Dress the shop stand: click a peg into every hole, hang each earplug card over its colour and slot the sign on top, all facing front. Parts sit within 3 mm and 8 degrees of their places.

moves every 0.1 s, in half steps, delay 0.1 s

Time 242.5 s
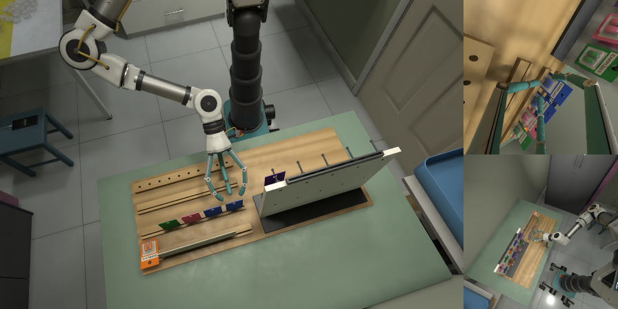C563 R496710321520567429518426435040t500491700i530518700m469517700e401633400

R508504482
hold
R502498499
hold
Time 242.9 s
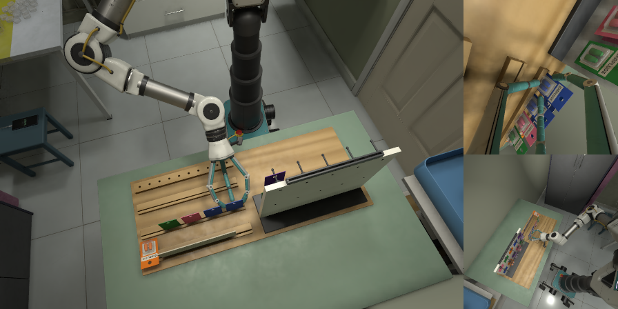C563 R497711318520567429518426435040t500491700i530518700m469517700e403633399

hold
Ri498499501m502500501
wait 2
Ri497498500m502498500
Ri497498500m502498500
Ri497498500m503498500
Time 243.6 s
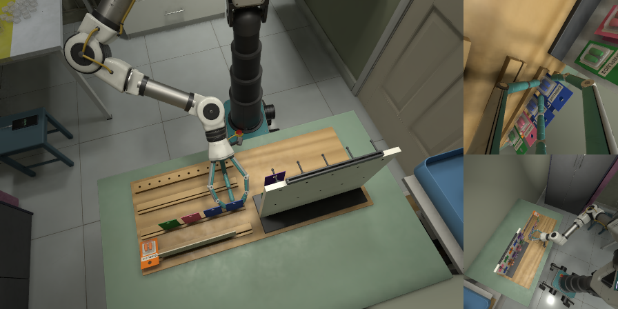C563 R497711318520567429518426435035t500491700i527515701m472516700e403633399

Ri497498500
Ri497498500m503499500
Ri497498500m503499500
Ri497498500m503499500
Ri497498500m503498500
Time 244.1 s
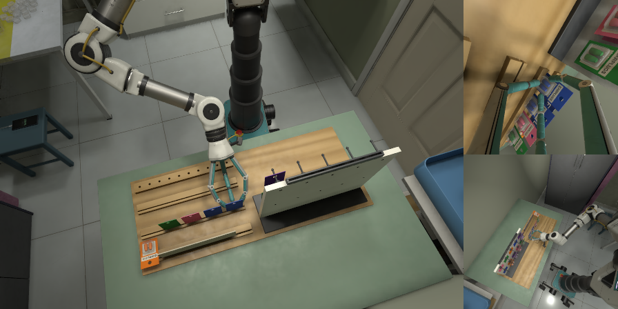C563 R497711318520567429518426435029t500491700i522513701m476514700e403633399

Ri496498500
Ri496498499m503498500
Ri496499499
R501492502e497492497
R501484502e494488496
R503468503e490482495
